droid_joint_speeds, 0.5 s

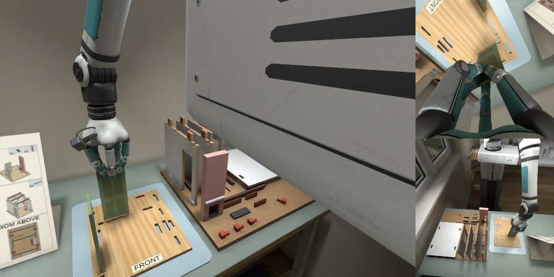R joints -25 63 83 1 35 20, 586 252 176, -4 0 -100, 100 7 -4, 17, tips 0 -13 147, 6 -2 149, 10 16 146, -9 16 146, -8 -3 147. Torso joints 934. Base. Camera 58 258 469, 82 -45 -36, -46 -89 5

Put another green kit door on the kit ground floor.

[0.00, 0.03, -0.02, 0.00, -0.01, 0.00, 0.98, 0.000, 0.000, 0.000, 0.000, 0.000, 0.000, 0.000, 0.000, 0.000, 0.000, 0.000, 0.000, 0.000, 0.000, 0.000, 0.000, 0.000, 0.000, 0.000]
